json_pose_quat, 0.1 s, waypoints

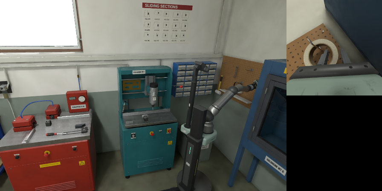R 826 -186 549, 65 -58 49, -34 -80 -50, 39. Base. Camera -1368 -782 1061, 54 75 -38, 81 -58 2
{"arm": {"position": [0.826, -0.186, 0.549], "rotation": [0.055, 0.398, -0.315, 0.860], "gripper": 0.039}, "base": [0.000, 0.000, 0.000]}

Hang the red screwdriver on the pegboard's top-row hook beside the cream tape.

{"arm": {"position": [0.786, -0.167, 0.539]}, "base": [0.000, 0.000, 0.001]}
